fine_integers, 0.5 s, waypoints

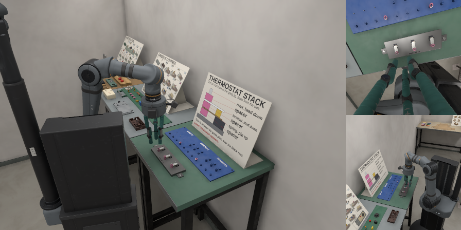R 125 -236 98, 0 0 -100, -68 -73 0, 30. Base. Camera -784 -145 713, 86 -16 -48, -19 -98 -1
12533,-23602,9763,29225,-11476,39,3038,0,0,0

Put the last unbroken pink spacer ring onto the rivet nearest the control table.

11859,-23378,11043,29266,-11493,-2,3039,2,1,-6
